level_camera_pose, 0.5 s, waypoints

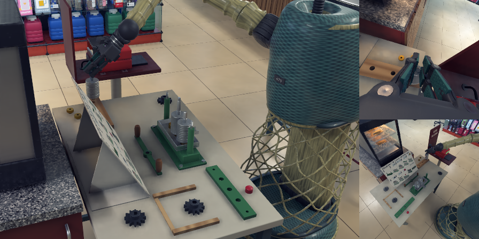R -340 792 1696, -67 68 -28, -39 -1 92, 13. Base. Camera 969, 2 51 86, 100 -4 0
R415698674433568472461499592013 B500500500

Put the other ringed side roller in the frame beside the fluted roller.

R449674652436568465451499587000
